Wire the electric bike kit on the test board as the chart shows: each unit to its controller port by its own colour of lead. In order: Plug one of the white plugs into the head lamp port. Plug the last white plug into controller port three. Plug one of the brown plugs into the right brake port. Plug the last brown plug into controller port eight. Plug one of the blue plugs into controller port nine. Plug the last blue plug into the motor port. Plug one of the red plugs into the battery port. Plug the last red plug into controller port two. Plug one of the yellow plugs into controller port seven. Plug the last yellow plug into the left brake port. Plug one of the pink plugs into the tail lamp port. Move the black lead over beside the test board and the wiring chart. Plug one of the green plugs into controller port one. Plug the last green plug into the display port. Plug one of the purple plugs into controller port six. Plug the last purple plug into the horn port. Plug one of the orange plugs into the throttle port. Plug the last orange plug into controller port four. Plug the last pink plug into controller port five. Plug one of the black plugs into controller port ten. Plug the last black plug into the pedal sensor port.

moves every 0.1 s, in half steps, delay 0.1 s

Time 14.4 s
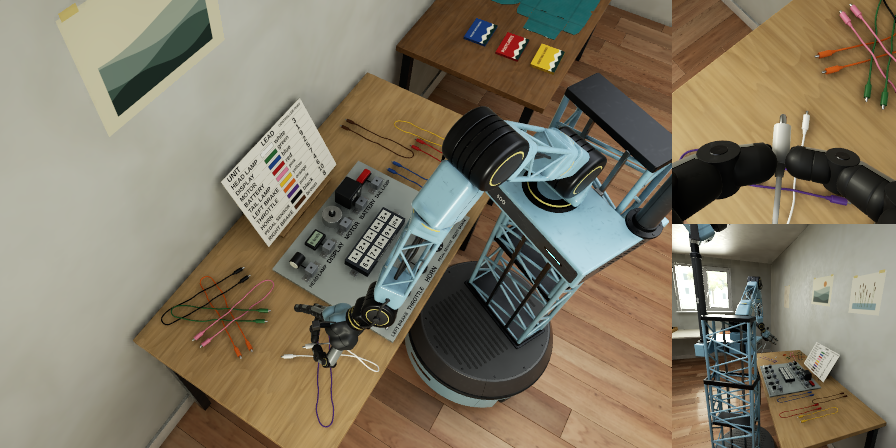C558 R487848381443582494482495598005t500483658i530600674m500511661r470607671e565689412

R519442499500492491500t500516490
R510464498501494494500
R509470500501496494500t500515490m500475482
R511466501500496496500t500512492i500499500m500480486r500500499e540480487
R512466499500494496500t500509495i500497501m500485490r500499501e543482482
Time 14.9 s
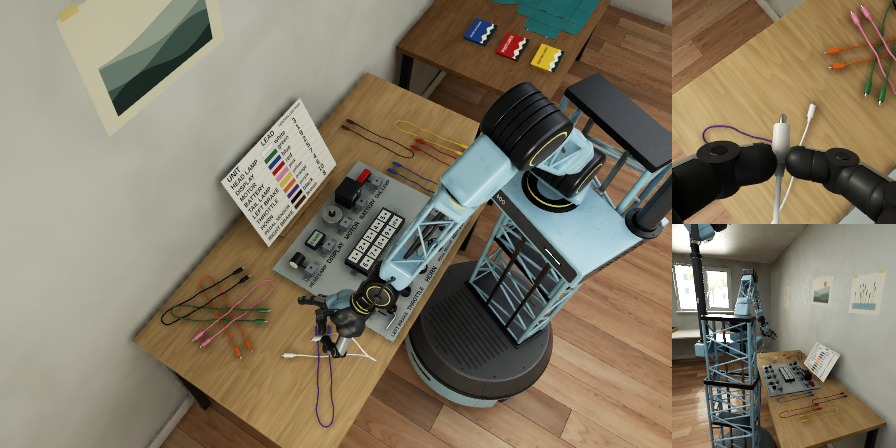C558 R491835381450586490475497597005t500483658i530600674m500511661r470607671e580677414

R509468500500494496500t500507496m500487492e556488466
R509472500500496496500i500497501r500503498e563496449
R509474500502496496500
R505472498501496498500i500498501m500487491
R504474500502496496500i500498501m500487492r500500499
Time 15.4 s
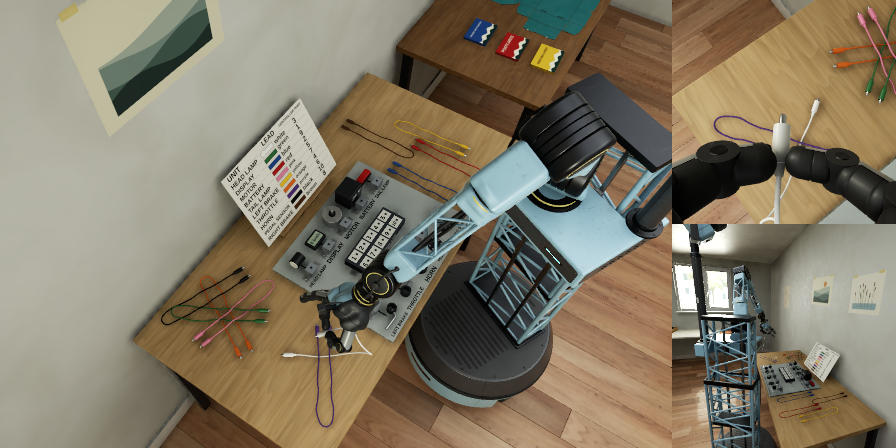C558 R494826381453587487470498595005t500483658i530596676m500511661r470607671e594674405

R503476504r500499500
R504476500502496496500i500499500r500498501
R504474500r500494503
R504474502499496497500
R504474502500496496500
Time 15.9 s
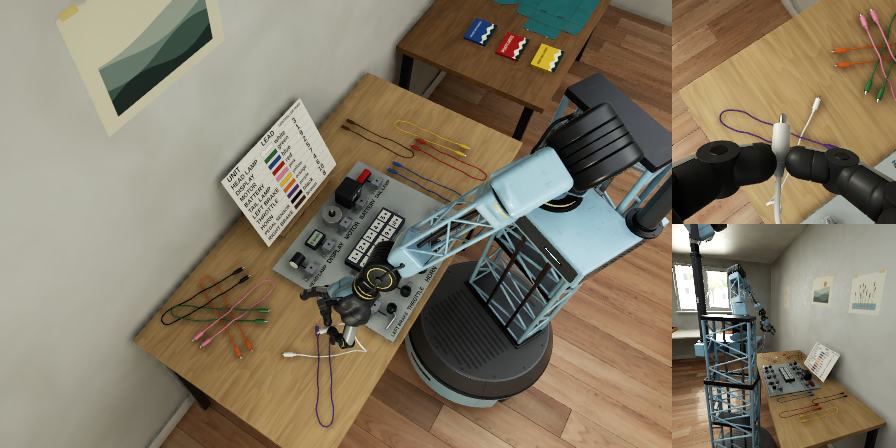C558 R495819381456589486467498594005t500483658i530594677m500511661r470602673e603673400

R502448501501494494500r500495502
R503410499503488490500
R502386501504484488500t500508495m500486491r500495502
R500386504506484488500t500510494m500484489
R497408501506486489500t500512493m500482488
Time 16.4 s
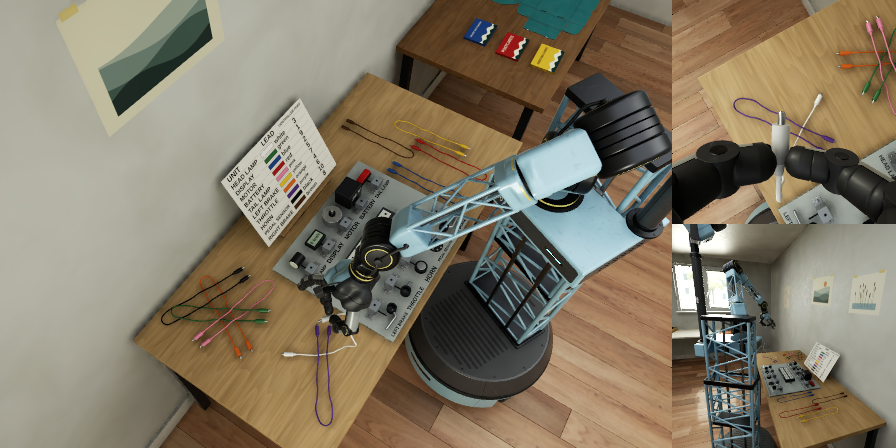C558 R496799381464592483458500591005t500483658i530594676m500511661r470596676e613668402

R498434499505490491500t500513492m500479486e516492508
R498446499t500515491m500477484
R498446499501498498500t500516489m500475482
R499448502t500514490m500478484
R500454500t500511493i500497501m500483489r500497501
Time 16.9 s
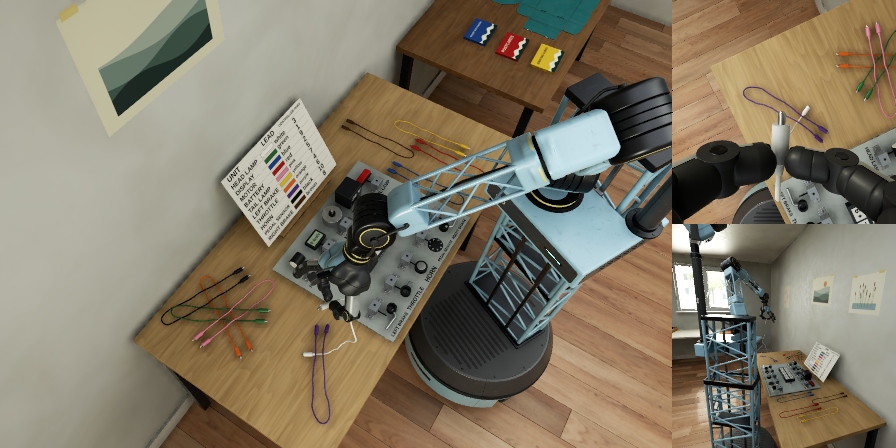C558 R496781381470594484453500588005t500483659i530594676m500511661r470595676e619664406

R498460499t500508495m500488493r500496502
R500466500i500499501r500498501
R500466500i500501500r500501500
R500462500
R500460500
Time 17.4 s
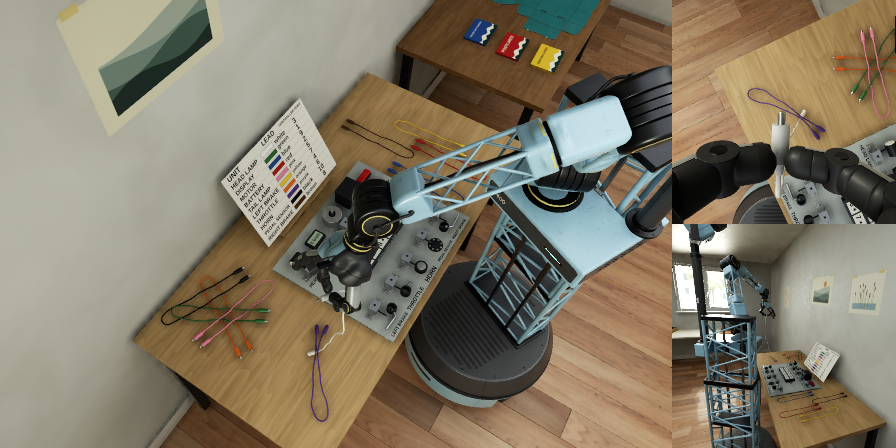C558 R496771381470594484453500588005t500483659i530593677m500511661r470593677e622662409

R499456502
R500454500
R500452500
R500458500i500501499r500501499
R500466500
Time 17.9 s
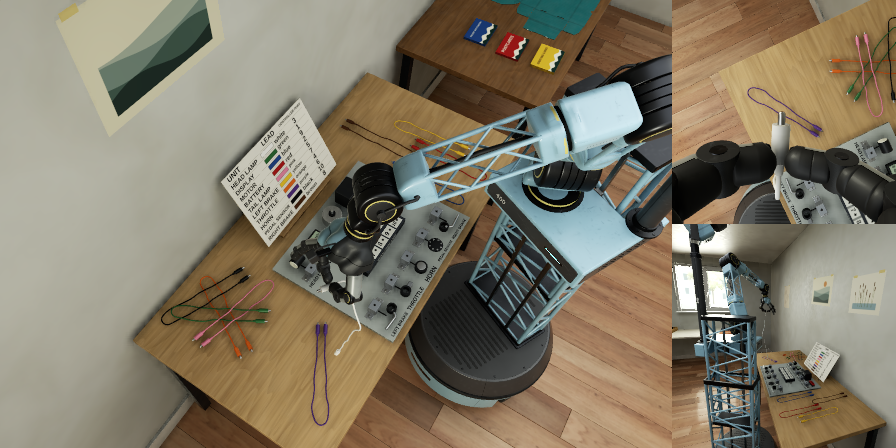C558 R496759381470594484453500588005t500483659i530593677m500511661r470593677e625660412

R500480500
hold
hold
hold
hold
